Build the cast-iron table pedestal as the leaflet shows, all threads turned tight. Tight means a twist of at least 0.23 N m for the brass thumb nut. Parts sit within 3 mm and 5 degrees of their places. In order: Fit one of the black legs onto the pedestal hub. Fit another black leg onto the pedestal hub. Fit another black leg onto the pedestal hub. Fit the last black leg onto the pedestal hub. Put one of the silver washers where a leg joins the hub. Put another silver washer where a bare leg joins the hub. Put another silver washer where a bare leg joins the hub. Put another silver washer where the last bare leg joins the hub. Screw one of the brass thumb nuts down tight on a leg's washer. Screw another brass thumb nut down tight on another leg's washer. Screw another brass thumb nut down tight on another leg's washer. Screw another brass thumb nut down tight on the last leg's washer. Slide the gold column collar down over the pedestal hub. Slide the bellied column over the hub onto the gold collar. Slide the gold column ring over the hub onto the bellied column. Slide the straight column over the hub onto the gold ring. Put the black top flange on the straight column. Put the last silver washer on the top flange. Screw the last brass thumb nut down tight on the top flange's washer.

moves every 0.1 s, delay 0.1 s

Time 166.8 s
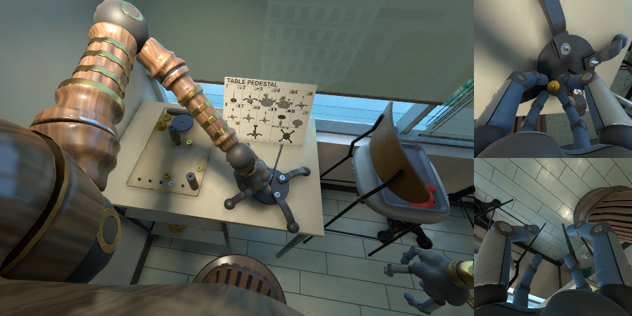C557 R637690259500600500405500531080t500450679i550500679m500550679r450500679e654571169 L519688343527595512555474579034t500527679i527500679m500473679r473500679e430556375

L499500498486451493500
L499500499486451493500
L499500499486451493500
L499500499487451493500
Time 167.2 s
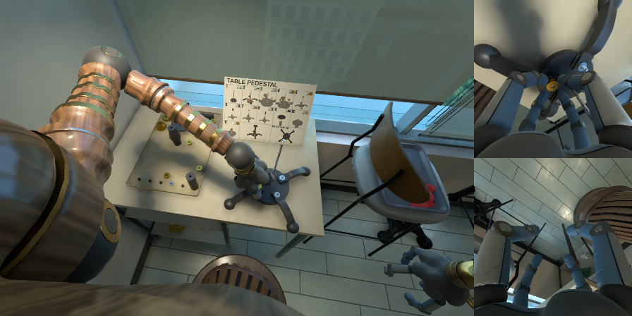C557 R637690259500600500405500531080t500450679i550500679m500550679r450500679e654571169 L519688343528595512482493598034t500527679i527500679m500473679r473500679e411579370

L499500499487451493500
L500500499486451493500
L499500499486451494500
L499500499486451494500
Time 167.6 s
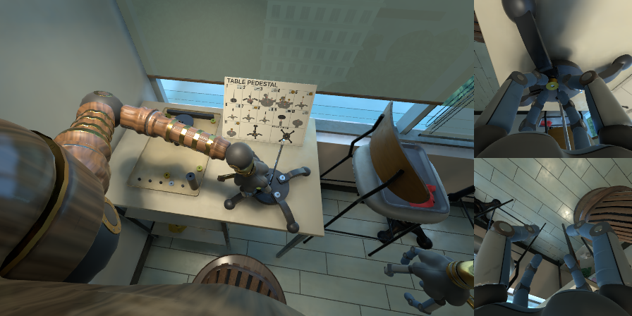C557 R637690259500600500405500531080t500450679i550500679m500550679r450500679e654571169 L519688343528595512420516558034t500527679i527500679m500473679r473500679e400605358

L499500499486451493500
L499500500487451493500e497549461
L499500500487451494500
L499500499486451494500
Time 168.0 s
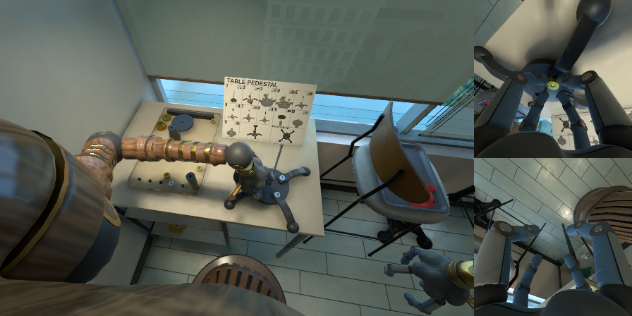C557 R637690259500600500405500531080t500450679i550500679m500550679r450500679e654571169 L519688343528595512406530483034t500527679i527500679m500473679r473500679e396628341

L499500499486450493500
L499500499486450494500
L499500499486451494500
L499500499487451494500
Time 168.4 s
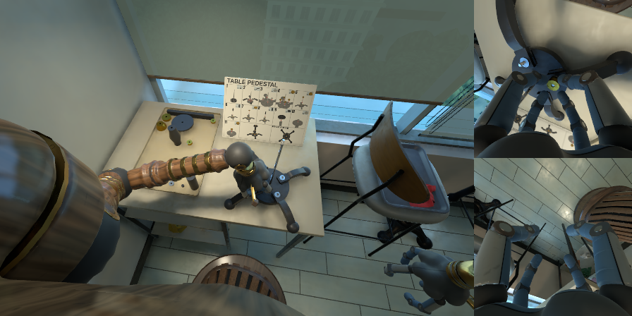C557 R637690259500600500405500531080t500450679i550500679m500550679r450500679e654571169 L519688343528595512449525418034t500527679i527500679m500473679r473500679e400648320

L499500500487451494500
L499499500486451494500
L499500499486451494500
L500504499487450494500
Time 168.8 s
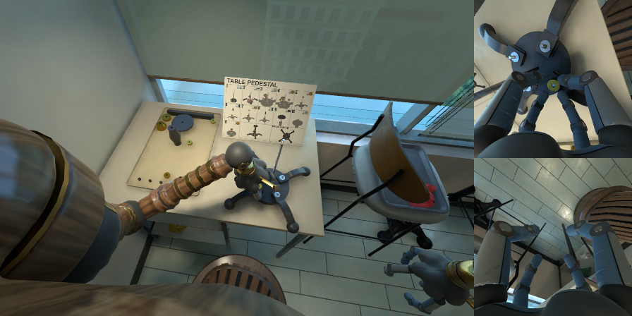C557 R637690260500600500405500531080t500450679i550500679m500550679r450500679e654571169 L519688343528595512522506403034t500527679i527500679m500473679r473500679e411664298

L501506500488455495500
L501504500493474497500
L500502500498492499500
hold
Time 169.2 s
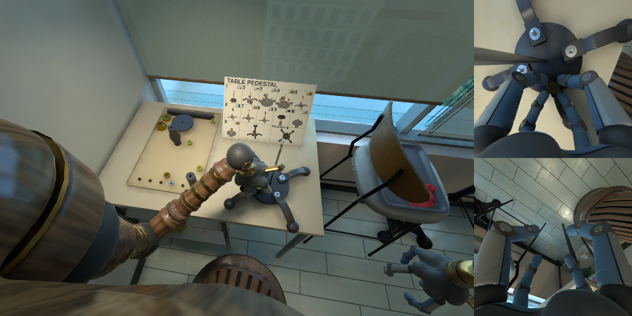C557 R637690260500600500405500531080t500450679i550500679m500550679r450500679e654571170 L520690344528595512574487434034t500527679i527500679m500473679r473500679e421670285

hold
hold
Lt500499500m500501500r501500500
L498500498t500495500i495500500m500506500r506500500
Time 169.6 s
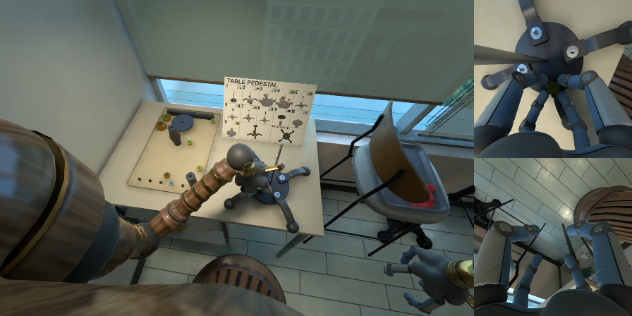C557 R637690260500600500405500531080t500450679i550500679m500550679r450500679e654571169 L520690344528595513574487434034t500527679i527500679m500473679r473500679e421670285

L498502498501504501500t500495500
L498501499506521503500t500495500i495500500m500506500r506500500
L498500499511540505500t500499500i495500500m500506500r501500500
L498500500514549506500t500498499i497500499m500504498r504500498
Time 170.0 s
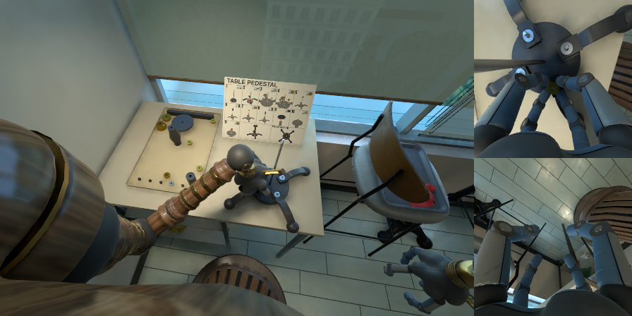C557 R637690260500600500405500531080t500450679i550500679m500550679r450500679e654571170 L519691343527595513558494419025t500522680i523500679m500478680r478500680e419669288

L499500500514550506500t500494497i492501496m501509495r509499496
L499500499514550506500t500491495i488501493m501513492r513499493
L499500499514550506500t500491495i486501492m501514492r514499492
L499500499514550506500i487502493
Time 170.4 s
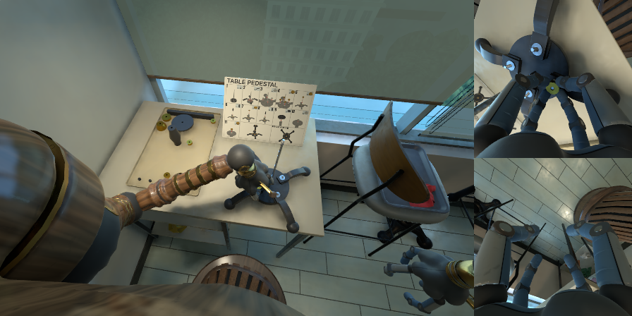C557 R637690260500600500405500531080t500450679i550500679m500550679r450500679e654571169 L520691343527595513486517403022t500521678i522499679m499479680r479500679e406658307

L498499500514550506500m502515492r514499493
L498499500514550506500t500493497m503516491
L498499500514550506500
L499500500514550506500
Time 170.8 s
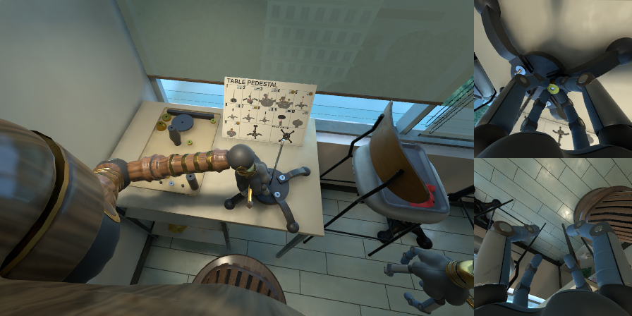C557 R637690260500600500405500531080t500450679i550500679m500550679r450500679e654571169 L520691343527596512422529445022t500520678i521498678m499478680r479500679e398641329

L499500500514550506500i489504495r513498493
L498500500514550506500e503447543
L498501500514550506500
L498501499515550506500
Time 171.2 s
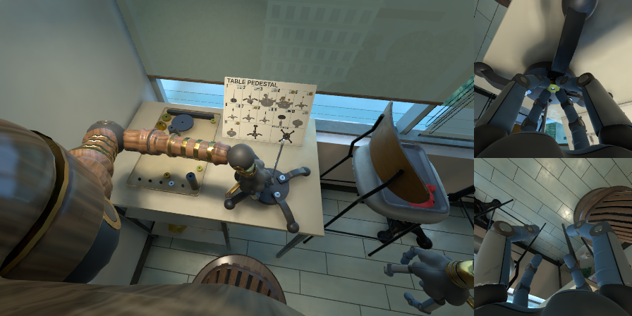C557 R637690259500600500405500531080t500450679i550500679m500550679r450500679e654571169 L520691343527596512405524521022t500521678i520499677m499479679r479500679e398619349

L498501500515549506500i491503496r514497492
L498501500514549506500e521444532
L498501500514550506500i492501497m502514493
L498502501514550507500t500491495m502513493r511499494
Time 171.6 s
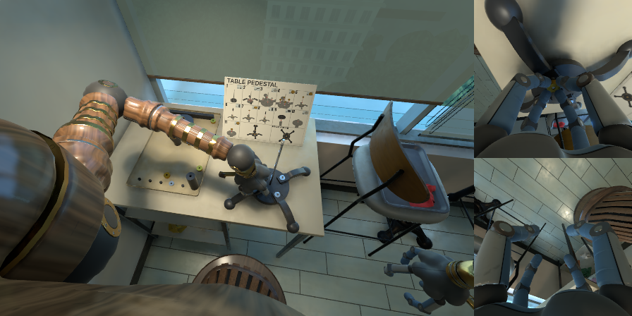C557 R637690259500600500405500531080t500450679i550500679m500550679r450500679e654571169 L520690343528595513446505584022t500522679i520501677m500480678r481499677e405596364

L498502501514550507500t500490495r509500496
L498503501514550507500r508501497
L499503501514550506500
L498503501515549506500i490500495r507500497e546452509
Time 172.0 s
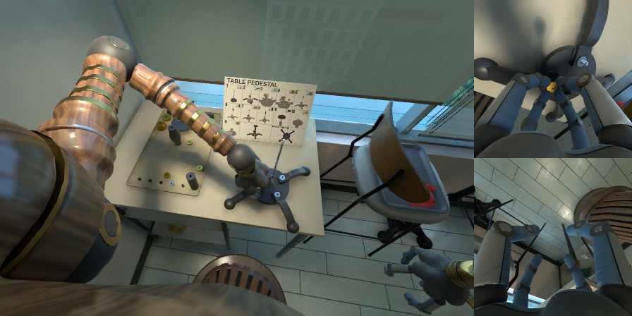C557 R637690260500600500405500531080t500450679i550500679m500550679r450500679e654571169 L520690343528595512519482596020t500521679i521501678m500481678r483499677e419572373

L498504501515549507500
L499504502515550508500t500497498i488500493m500511494r509500495
L499504503514549507500t500498499i488500494m500509496r507499497
L499504503514547507500t500501500i492501496m500504498r501498500
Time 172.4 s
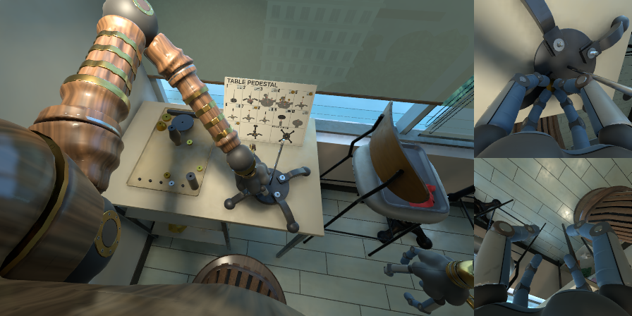C557 R637690260500600500405500531080t500450679i550500679m500550679r450500679e654571169 L520690342528595512581470551013t500515676i523499679m500482677r485502675e439550376

L499503503514545507500r500496501e544475493
L500504503510530504500i491504495m502505498r500494501
L500504503504511502500t500501501i492502497m501506498r502497501
L499504503501502501500i493501497
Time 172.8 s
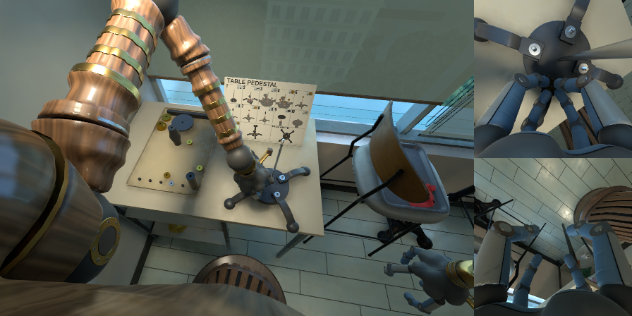C557 R637690260500600500405500531080t500450679i550500679m500550679r450500679e654571170 L519690342528595512596472497016t500516676i521499678m499481678r485502675e454538374

hold
Lr502497500
Li495500498m501505497r501497500
Lt500504501i499500499m501501499r497497502
Lt500508502i504500501m501495500r491497503
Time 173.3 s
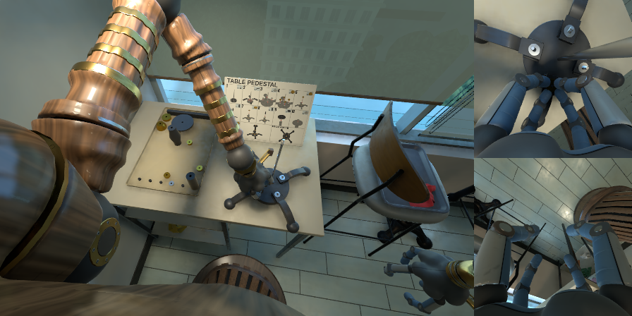C557 R637690260500600500405500531080t500450679i550500679m500550679r450500679e654571170 L519690342527595512596473496017t500517677i521500678m498481678r484503675e456537373

Lt500509502i506500501m502493501r489497504
Li506501502m502493501r489497504
Lm502495501r492498503
L497498499497490498500i501500500m500498500r498500501
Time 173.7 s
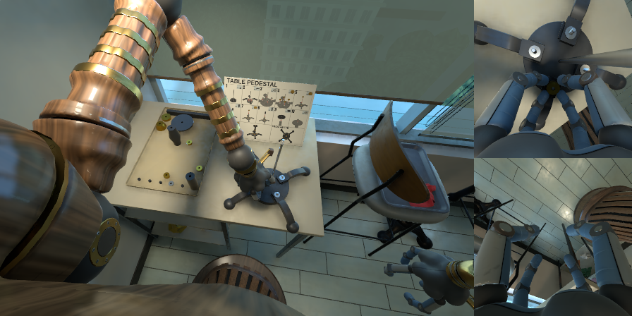C557 R637690259500600500405500531080t500450679i550500679m500550679r450500679e654571169 L520691343527595512596473497033t500526679i526500679m500474679r474500679e456538373

L496493497492470496500m500501500
L496492498488455494500r502500499
L497495499486451493500m500501500
L498499500486451493500
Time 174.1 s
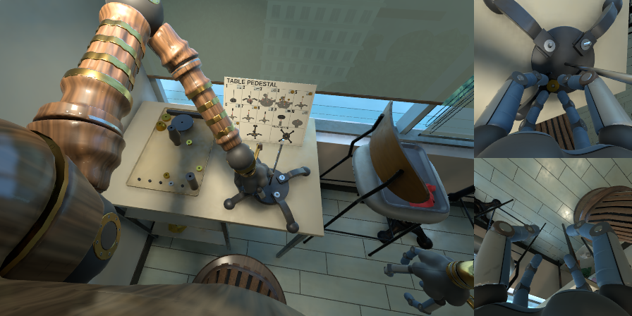C557 R637690259500600500405500531080t500450679i550500679m500550679r450500679e654571169 L519688343527595513584470546033t500527679i526500679m500473679r473500679e444544375

L499501500486451493500
L500500499486451493500
L499500499486451493500
L499500499486451493500
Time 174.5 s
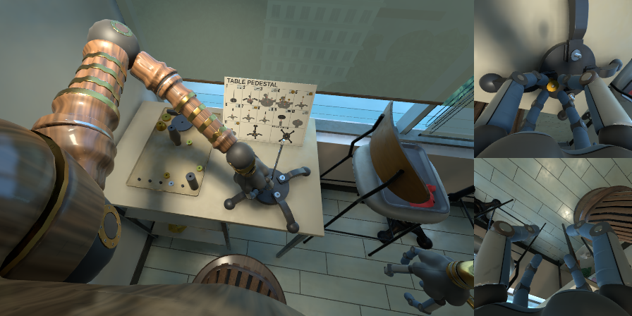C557 R637690259500600500405500531080t500450679i550500679m500550679r450500679e654571168 L519688342527595512524481595034t500527679i526500679m500474679r473500679e423563374

L499500499487451493500
L499500499487451493500
L499500499486451493500
L499500499486451494500
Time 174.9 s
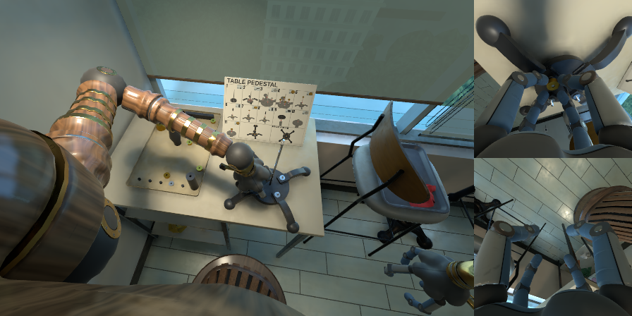C557 R637690259500600500405500531080t500450679i550500679m500550679r450500679e654571169 L519688342528595512450503587034t500527679i526500679m500474679r473500679e407587367

L499500499486450494500
L499500500487450493500
L499500500487451493500
L499500499486451494500
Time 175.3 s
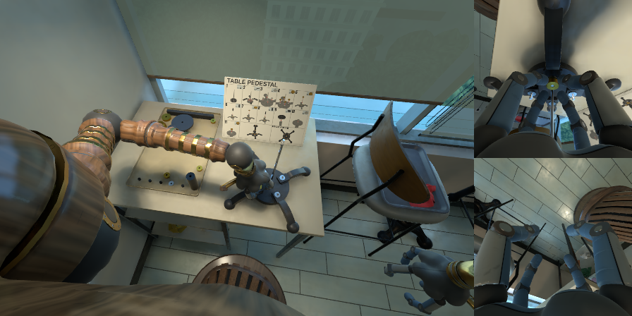C557 R637690259500600500405500531080t500450679i550500679m500550679r450500679e654571169 L519688343528595512406524526034t500527679i526500679m500474679r473500679e398612353

L499500499486451494500
L500500499487451494500e503547460
L500500499487451494500
L499500499486451494500
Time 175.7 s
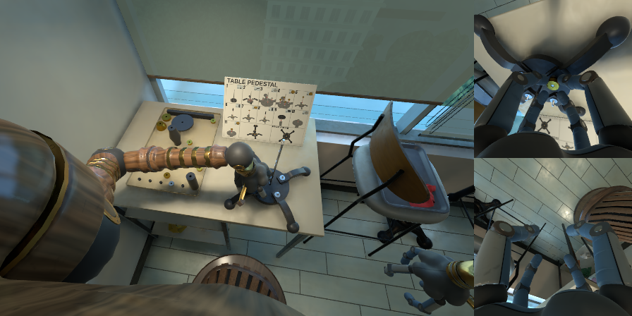C557 R637690259500600500405500531080t500450679i550500679m500550679r450500679e654571169 L519688343527595512419530450034t500527679i526500679m500474679r473500679e396635335

L499500499486450493500
L499500500487450494500
L499500499487451494500
L499500499487451494500
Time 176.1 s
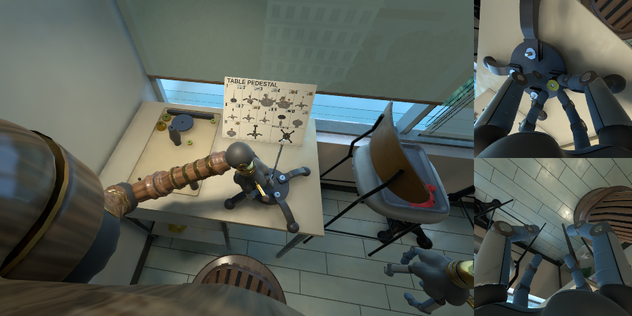C557 R637690259500600500405500531080t500450679i550500679m500550679r450500679e654571169 L519689343528595512481518404034t500527679i526500679m500474679r473500679e403654314

L499499499486451494500
L499501499486451494500
L500505500486451494500
L501506500489460496500
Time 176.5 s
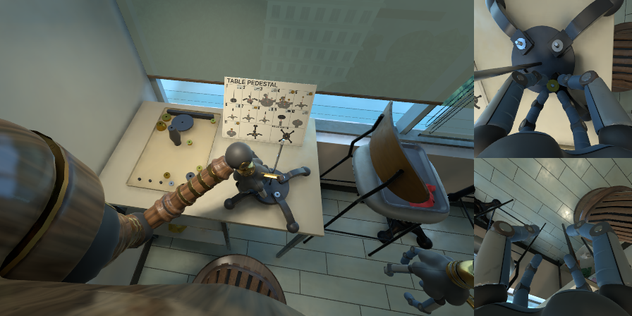C557 R637690260500600500405500531080t500450679i550500679m500550679r450500679e654571169 L519689343528595512554495416034t500527679i526500679m500474679r473500679e415667292

L500503500495480498500
hold
hold
hold
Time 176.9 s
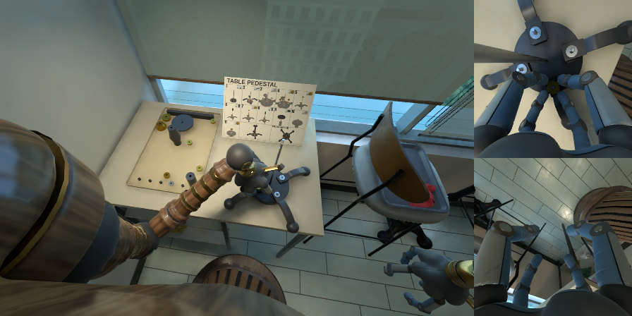C557 R637690260500600500405500531080t500450679i550500679m500550679r450500679e654571169 L520690343528595512574487434034t500527679i526500679m500474679r473500679e421670285

L499500499
Lt500498500i498500500m500503500r502500500
L499501499t500495500i495500500m500506500r505500500
L499502499501502501500t500495500
L498502499505519503500t500495500i495500500m500506500r505500500
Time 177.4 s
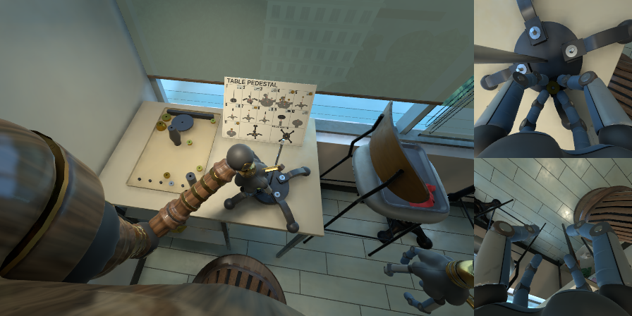C557 R637690260500600500405500531080t500450679i550500679m500550679r450500679e654571169 L520691343528595512574487434029t500525679i525500679m500476679r475500679e420669285

L498501499511538505500t500500499i498500500m500501500r500501500
L499501500514548506500t500496497i495500497m499507496r505500497
L499501500514550506500t500493496i489501494m499512493r509500495
L499500499514551506500t500490495i486501492m500515491r513499493
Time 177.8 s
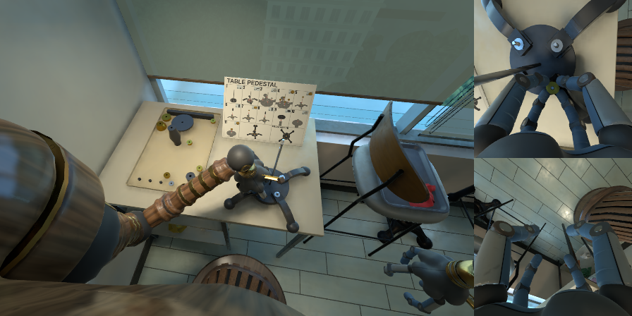C557 R637690260500600500405500531080t500450679i550500679m500550679r450500679e654571170 L520691343527595513535503407025t500523679i523499679m500478680r478501679e412665296

L498500499514551507500t500491496m501515492
L498500499514550507500i487502494r513499494
L498499500514550506500t500493497m502516491
L498499500514551506500i488503494m502517491r512499494
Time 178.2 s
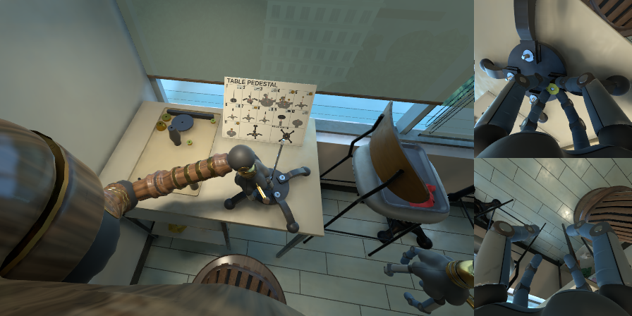C557 R637690260500600500405500531080t500450679i550500679m500550679r450500679e654571169 L520691343526596513461523411023t500520677i521498678m499478680r479500678e402651318

L499500500514551506500
L499501500514551506500
L499501500514550506500
L499501500514550507500m502515492r512497494
